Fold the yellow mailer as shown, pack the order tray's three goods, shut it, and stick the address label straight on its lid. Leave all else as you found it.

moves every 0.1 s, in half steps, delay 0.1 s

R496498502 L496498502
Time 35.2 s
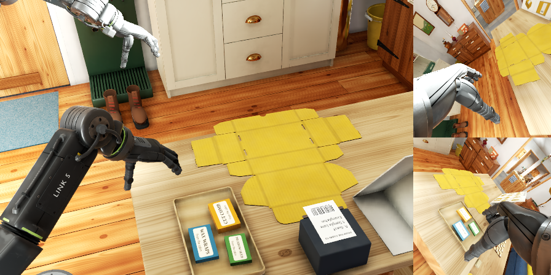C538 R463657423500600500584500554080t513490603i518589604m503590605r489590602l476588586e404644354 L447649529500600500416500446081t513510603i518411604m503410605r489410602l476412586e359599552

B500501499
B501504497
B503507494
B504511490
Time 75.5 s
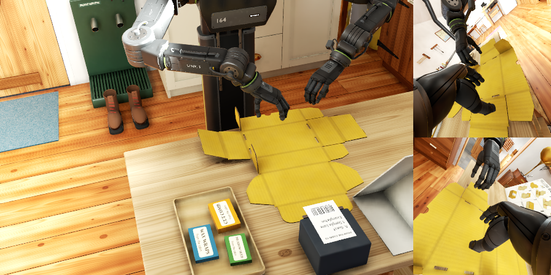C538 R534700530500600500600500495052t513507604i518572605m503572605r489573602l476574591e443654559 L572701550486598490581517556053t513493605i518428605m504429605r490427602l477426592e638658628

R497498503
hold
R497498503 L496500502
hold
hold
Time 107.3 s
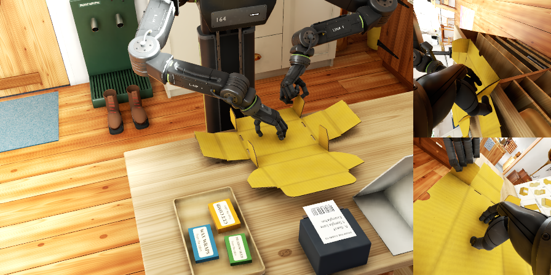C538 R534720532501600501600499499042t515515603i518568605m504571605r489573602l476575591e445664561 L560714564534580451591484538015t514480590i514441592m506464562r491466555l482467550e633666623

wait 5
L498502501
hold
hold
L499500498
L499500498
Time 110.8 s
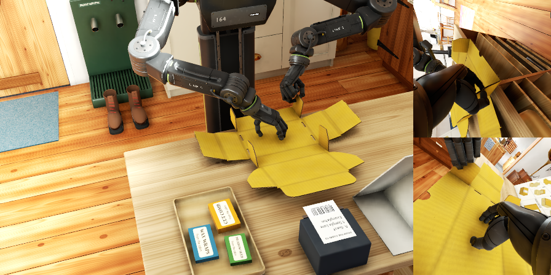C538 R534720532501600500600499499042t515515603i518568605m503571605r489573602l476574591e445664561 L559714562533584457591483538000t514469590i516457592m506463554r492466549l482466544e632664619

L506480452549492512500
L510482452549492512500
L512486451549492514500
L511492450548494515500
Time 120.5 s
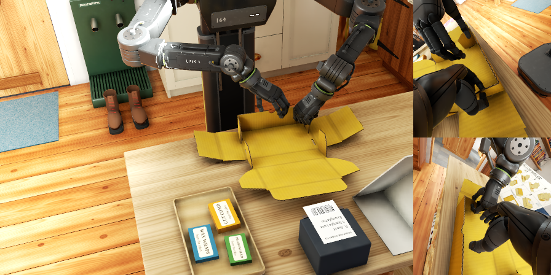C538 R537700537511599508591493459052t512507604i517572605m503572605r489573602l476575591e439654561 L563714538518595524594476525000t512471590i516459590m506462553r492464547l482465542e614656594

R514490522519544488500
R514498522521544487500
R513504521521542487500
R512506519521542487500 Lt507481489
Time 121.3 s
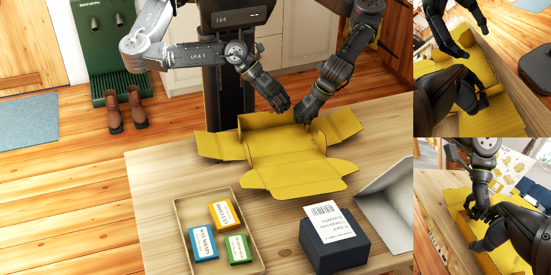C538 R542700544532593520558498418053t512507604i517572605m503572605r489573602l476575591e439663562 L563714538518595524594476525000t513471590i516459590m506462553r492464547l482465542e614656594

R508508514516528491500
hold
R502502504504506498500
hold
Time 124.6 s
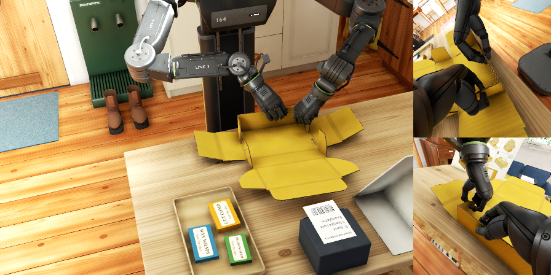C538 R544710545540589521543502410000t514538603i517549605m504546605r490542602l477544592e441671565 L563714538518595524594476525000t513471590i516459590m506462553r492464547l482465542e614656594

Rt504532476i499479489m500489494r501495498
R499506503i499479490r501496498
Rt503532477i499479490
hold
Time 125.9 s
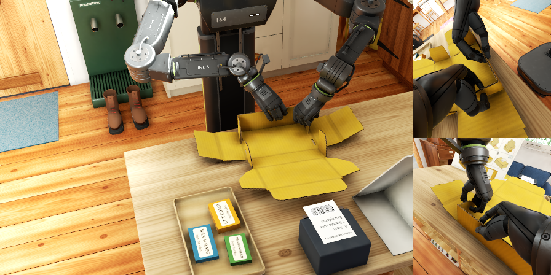C538 R544710545540589521543502410000t515538603i518549605m501545604r490542601l477544592e441671565 L563715538518595524594476525003t513474590i516456591m506462553r492464547l482465542e614656594

Rt502532478m503489495r500497499 Lt501506501m500500505l500502505
Lt501501501m500500505r500501503l500500503
Lt501498500m499500505r500500502l500500502
Lm499500504r500500502l500500501
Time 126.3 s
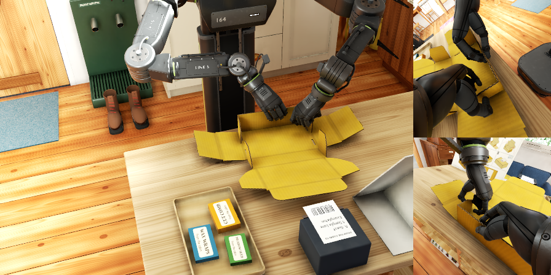C538 R544710545540589521543502410000t515538603i518549605m504546605r490542601l477544592e441671565 L563715538518595524594476525017t514482591i514442591m506463559r492466552l482466547e614656594

L502480499497500499500l500500501
L504446494495502498500m500500501r500500502l500500501e507454497
L509430481488504497500e506444493
L513442464476506495500l501501502
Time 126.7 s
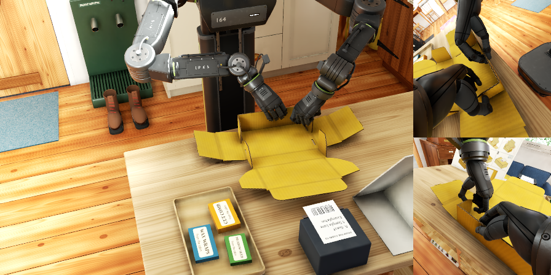C538 R544710545540589521543502410000t515538603i518549605m504546605r490542601l477544592e441671565 L563710537519596522594476525015t514480590i514441591m505463562r492466554l481466549e615651594

L515462448469508494500r500500501
L516478441464508492500
Rt501532478r501496498 L516486436462508492500
L516494435460508493500
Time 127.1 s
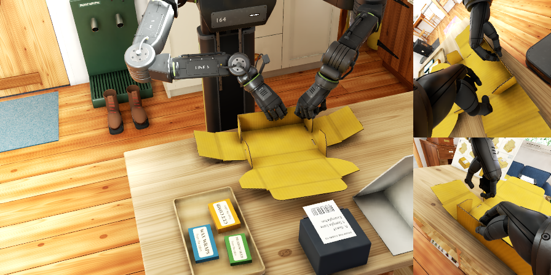C538 R544710545540589521543502410000t515538603i518549605m504546605r490542601l477544592e441671565 L566704529522597507594477525015t514480590i514441591m505463562r492466556l482467550e615648593

L515516433465508493500
L514548435476506495500
L510560448
L506546469
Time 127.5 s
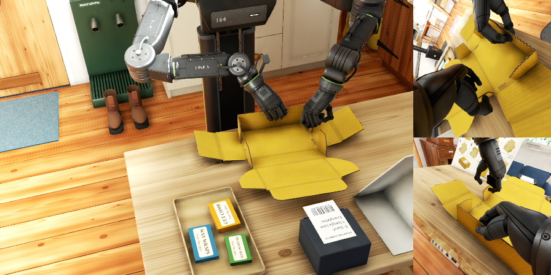C538 R544710545540589521543502410000t515538603i518549605m504546605r490542601l477544592e441671565 L569708516526596486594478525015t514480590i514441591m505463562r492466556l482467550e611652591

hold
hold
Rt500531478m500488493r500497499
hold
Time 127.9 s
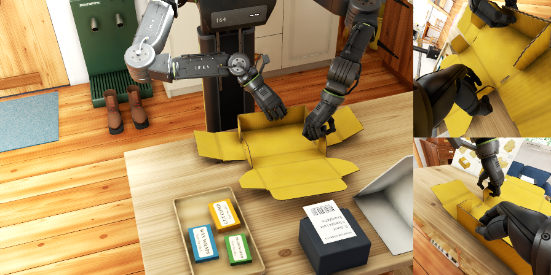C538 R544710545540589521543502410000t515538603i518549605m504546605r490542601l477544592e441671565 L569712513526595485594478525015t514480590i514441591m505463562r492466556l482467550e610653590

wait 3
L499498503
hold
hold
L501498502
hold
hold
L499498503
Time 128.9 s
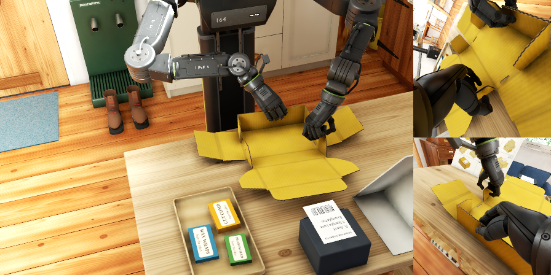C538 R544710545540589521543502410000t515537603i518548605m504545605r490542601l477544592e441671565 L569712513526595485594478525015t514480590i514441591m505463562r492466556l482467550e610653590

Lt500495500i500504500
hold
Rt499532479 Li500504500
Li500504500
Lt500499500i500504500
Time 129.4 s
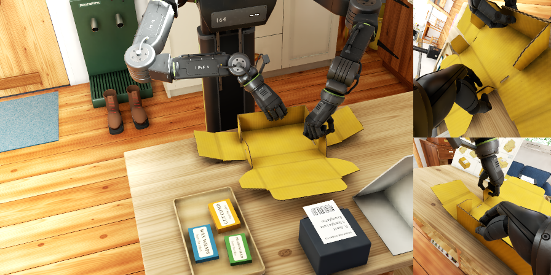C538 R544710545540589521543502410000t514537603i518548605m504545605r490542601l477544592e441671565 L569712513526595485594478525009t514475590i515445591m505463562r492466556l482467550e610653590

Lt500498500i500505500
Lt500497500i500505500
Li500505500
Lt500497500i500505500
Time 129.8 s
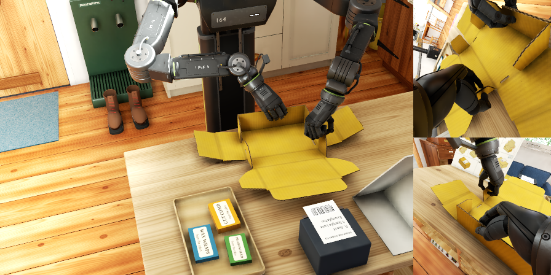C538 R544710545540589521543502410000t514537603i518548605m504545604r490541601l477544592e441671565 L569712513526595485594478525003t514473590i515451592m505463562r492466556l482467550e610653590

Lt500497500i500505500
Lt500497500i500505500
Lt500496500i500504499
Lt501497498i501503497l500500499
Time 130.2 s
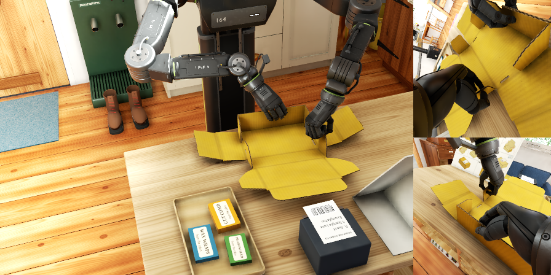C538 R544710545540589521543502410000t514537603i518548605m504545604r490541601l477544592e441671565 L569712513526595485594478525000t514471591i516455592m505463562r492466556l482467550e610653590

Lt501490494i502510493m500500498r500500498l500500498
Lt503484489i504515488m500500497
Lt502484490i503516488r500500497l501500498
Lt502483490i503517488m500500497l501500498
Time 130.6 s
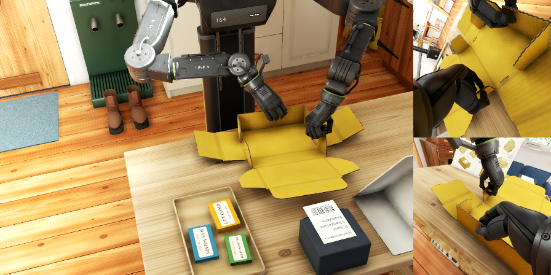C538 R544710545540589521543502410000t514537603i518547604m504545605r490542602l477544592e441671565 L569712513526595485594478525000t515469590i516456591m505463560r492466554l482467549e610653590

Lr500500498
Lm500500497r500500498l500500498
Li504517487r500500498
Li504517486m500500498r500500498l500500498
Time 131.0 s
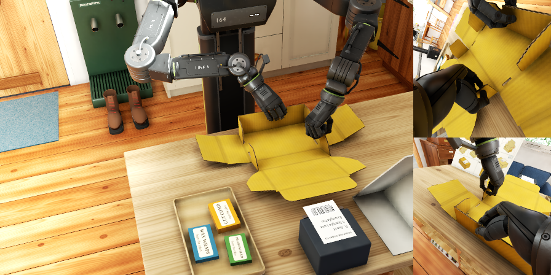C538 R544710545540589521543502410000t514536603i518547604m504545605r490543602l477544592e441671565 L569712513526595485594478525000t515468590i516456592m505463556r492467551l482467546e610653590

Lm500500498r500500498
L501500502497498499500
R500506500 L503500507486496497500m500500498r500499498l500499499
R499506498500496500500t499533478i499482491r501495498 L504502515472492497500
R501506497500494500500 L503502523461496495500
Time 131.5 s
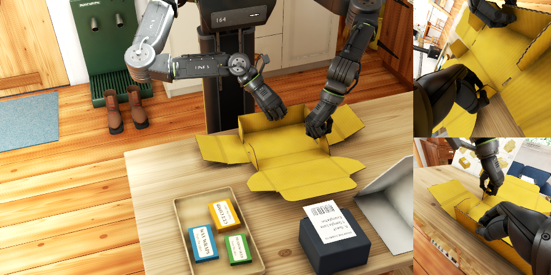C538 R544710545540589521544502410000t514536603i518547604m504545604r490542602l477544592e441671565 L569712514527594481594478527000t514468590i516456592m505463554r492466549l482467544e613653592

R501506497501494502500 L498502527457502497500
R501506497503494501500 L496504526455508497500
R500506496503494501500 L494506527455508497500m500499499r499499499l500499499
L494506527455508497500
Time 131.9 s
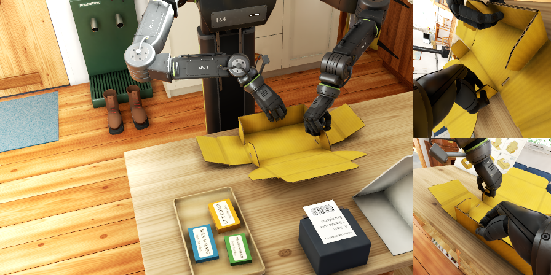C538 R545710545539589523547502412000t513536603i515547604m504545604r490542602l477544592e441670564 L569712516529586458594484531000t514468590i516456592m505463553r492466548l482466544e622655600

L492508527455508497500
L492510527454510500500
L491514530456508499500
L489524535469506498500
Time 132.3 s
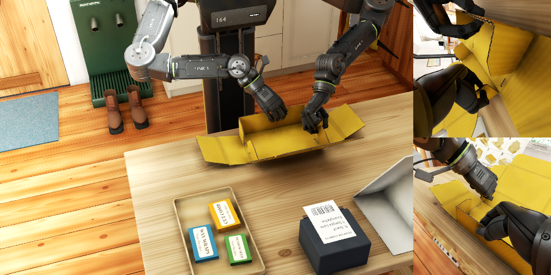C538 R545710544539589524549502413000t513536603i515547604m504545604r490542602l477544592e441670564 L569712519528574439595490531000t514468590i516456592m505462552r491465547l482465543e626659606

L486534539484502494500
L486540532497502484500
L486538523503500477500
L490532513505500481500
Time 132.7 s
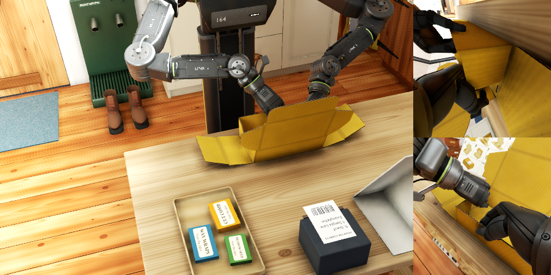C538 R545710544539589524549502413000t513536603i515547604m504545604r490542602l477544592e441670564 L567716525530564429595489529000t513468590i516456592m505462552r491465546l482465543e627667612

hold
hold
hold
hold
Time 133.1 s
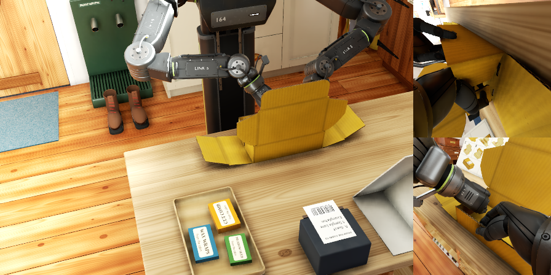C538 R545710544539589524549502413000t513536603i515547604m504545604r490542602l477544592e441670564 L566718525534563430594482529000t513469591i516457592m505461551r491465546l482465543e626667611

Rt499518491i501491496m500494497r500498499
Rt499500500i500499500m500499500r500499500 L499514503501500497500
Rt500499500i500501500m500501500r500501500l500501500
Rt499499500i499501500m500502500r500502500l500502500
Rt499499499i500502500m500503500r500503500l500503500
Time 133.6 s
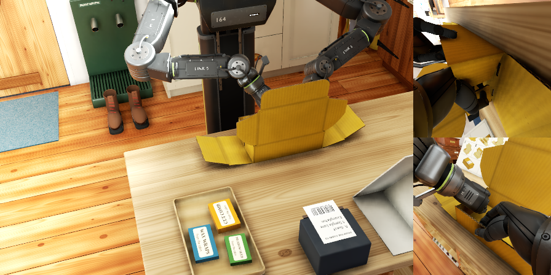C538 R545711544539589524549502413001t514534604i515548604m504546604r490543602l477545592e441670564 L566718525534563430594482529000t513469590i516457592m505461551r491465546l482465543e626667610

Rt499498500i500503500m500503500r500503500l500504500
Rt500489500i500510500m500509500r500510500l500510500
Rt500484501i501516501m500514501r500514500l500513500
Rt500481501i502518501m500516501r500518501l499515501
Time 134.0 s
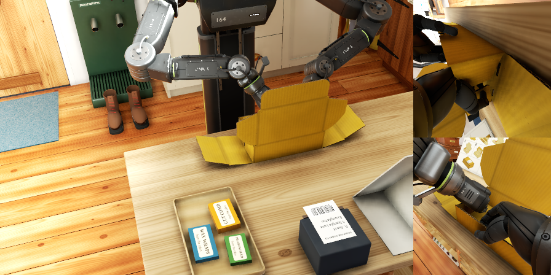C538 R545711544539589524548502413020t513524604i515558605m504556605r490553602l476555592e441670564 L566718525534563430594482529000t513469591i516457592m505461551r491465546l482465543e626667610

Ri502511500m500512500l500512500
Ri501503500m500506500r500510500l501510499
hold
Rm500501500
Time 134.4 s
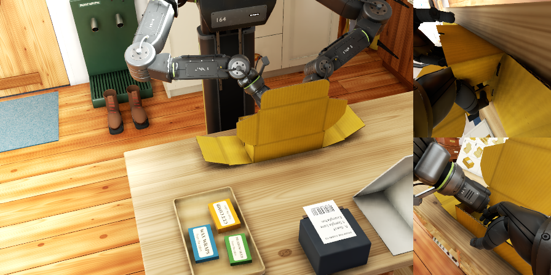C538 R545711544539589524548502413043t513512605i517568605m504567605r489567602l477568592e441670564 L566718525534563430594482529000t513469591i516457592m505461551r491465546l482465543e626667610

Rt500499500l500501500
R498488501500498500500
R497464499500496500500e496474491
R476450491496494500500e475462493
R442452477491492499500
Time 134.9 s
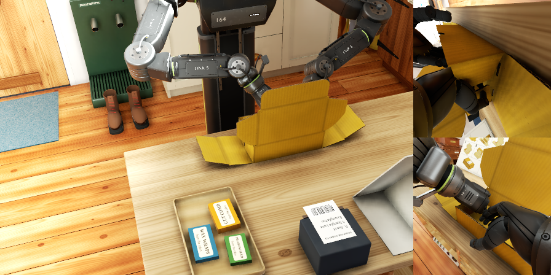C538 R544708544538589524550502413044t513511605i517568605m504568605r489568602l477570591e440667564 L566718525534563430594482529000t513469590i516457592m505461551r491465546l482465543e626667610

R409462465489490500500
R388474457487490499500
R378480454485490500500
R376484453485490500500
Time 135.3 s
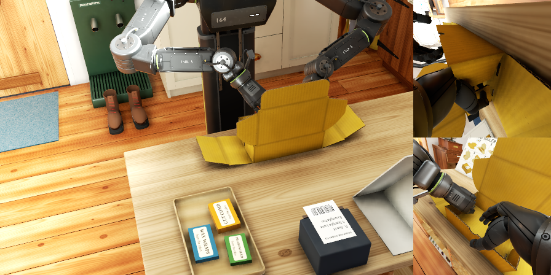C538 R530702538537591520554496416044t513511605i517568605m504568605r489568602l477570591e425661568 L566718525534563430594482529000t513469591i516457592m505461551r491465546l482465543e626667610

R373486452485490500500e411462556
R373486452485492500500e420460556
R373488452485492500500
R374492449487492501500
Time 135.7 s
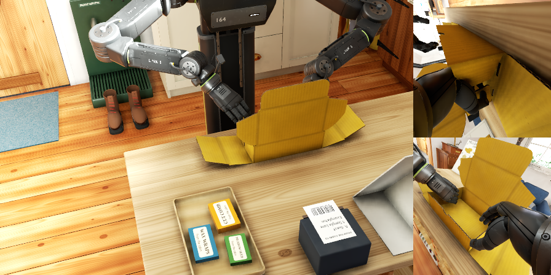C538 R508699530537592514559488420044t513511605i517568605m504568605r489568602l477570591e410654578 L566718525534563430594482529000t513469591i516457592m505461551r491465546l482465543e626667610

R377500446492490501500
R380512443498490501500
R381522440503490501500
R382526437505492502500
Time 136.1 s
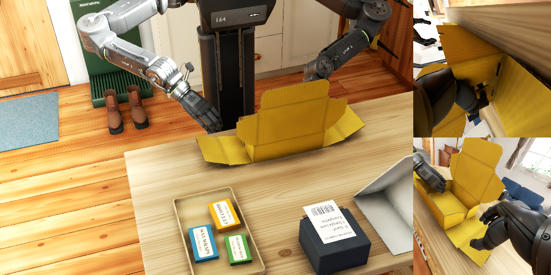C538 R487700520536593512563486424044t513511605i517568605m504568605r489568602l477570591e404653585 L566718525534563430594481529000t513469591i516457592m505461551r491465546l482465543e626667610

R404522449504492500500
R442514471
hold
hold
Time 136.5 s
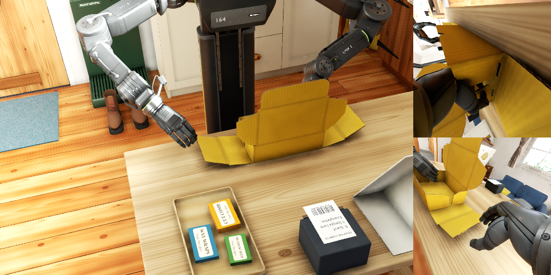C538 R472703513535592516566487426044t513511605i517568605m504568605r489568602l477570591e404655585 L566718525534563430594481529000t513469591i516457592m505461551r491465546l482465543e626667610

hold
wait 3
R502500499
R504500498
hold
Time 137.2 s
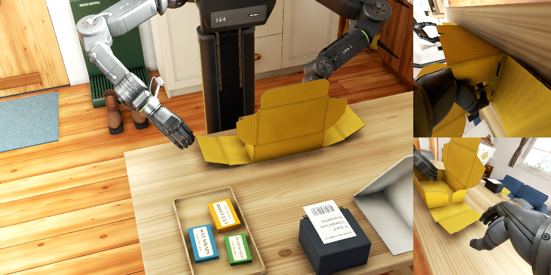C538 R472704513535592516566488426044t513511605i517568605m504568605r489568602l477570591e404655585 L566718525534563430594481529000t513469591i516457592m505461551r491465546l482465543e626667610

R502500499
hold
hold
R503528501
R507556501
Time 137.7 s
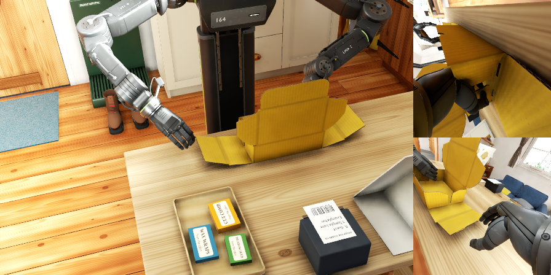C538 R472704512535592516566487426044t513511605i517568605m504568605r489568602l477570591e404655585 L566718525534563430594481529000t513469591i516457592m505461551r491465546l482465543e626667610

R514572503e515524489
R522570506500502496500
R535548511500502489500
R545524513497504484500
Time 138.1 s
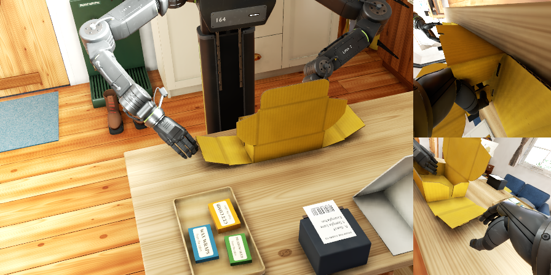C538 R475715513536592516566487426044t513511605i517568605m504568605r489568602l477570591e407660584 L566718525534563430594481529000t513469591i516457592m505461551r491465546l482465543e626667610

R552494515497504482500
R555474518497502484500
R558458519496498486500i502503500 L502512504
R558448514494494492500i502503500
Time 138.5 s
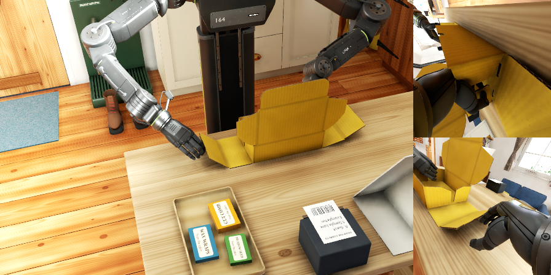C538 R483714515546588513562479424043t513511605i516567605m504568605r489568602l477570591e407661584 L566718525534563430594481529000t513469591i516457592m505461551r491465546l482465543e626667610

R550438511490486496500i502502500
R549438507485478500500
R548444506481470506500
R548452506478464509500e524488470
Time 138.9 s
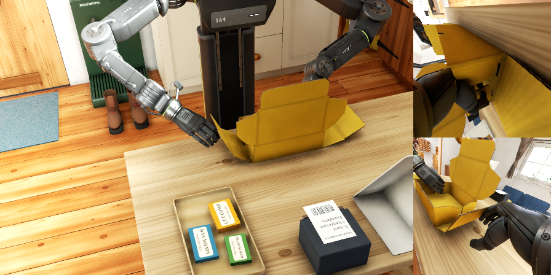C538 R491704517547588511568473432044t513511605i518568605m504568605r489568602l477570591e408659582 L566718525534563430594481529000t513469591i516457592m505461551r491465546l482465543e626667610

R548462506474462511500
R546470506471462513500
R545476505469462513500i500500501
R545480505467464514500i500500501
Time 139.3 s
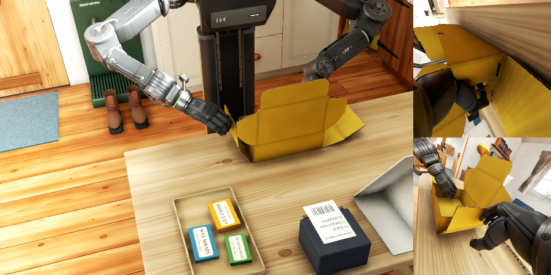C538 R499698517538592507582469453044t513511605i518568605m504568605r489568602l477570591e413658577 L566718525534563430594481529000t513469591i516457592m505461551r491465546l482465543e626667610

R547484504468464516500
R546488506468466516500i500500499
R546494506468466518500
R544496505467468519500
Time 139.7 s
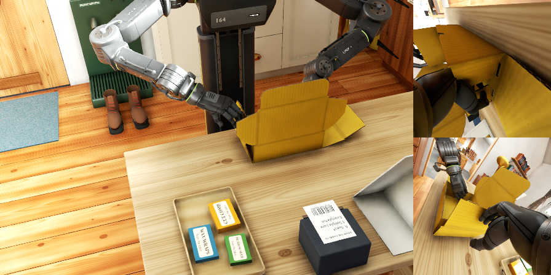C538 R506696517529595496593470477043t513511605i518567605m504568605r489568602l477570591e418658572 L566718525534563430594481529000t513469591i516457592m505461551r491465546l482465543e626667610

R544500505467468520500i500502500
R544502505467468520500
R541506504466470521500
R536510504465472519500e529490481
